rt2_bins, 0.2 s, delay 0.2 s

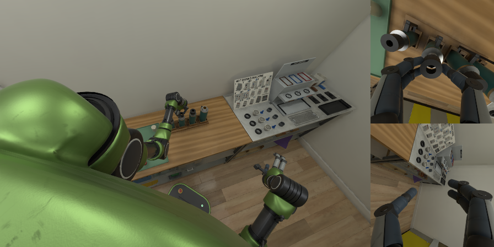R 460 -254 383, 89 -9 -45, 45 -4 89, 62, tips 0 -40 146, 12 39 147, -12 39 147. L 601 370 192, -3 2 -100, 92 -39 -3, 31, tips 0 24 144, 12 -25 146, -12 -23 146. Base. Head 31 58. Camera 93 36 1008, 46 27 -84, 51 -86 0

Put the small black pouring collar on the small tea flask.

0 128 128 128 128 128 128 129 128 128 128 128 128 128 128 128 128 128 128 124 128 127 125 222 128 128 128 128 128 128 128 128 128 128 128 128 128 128
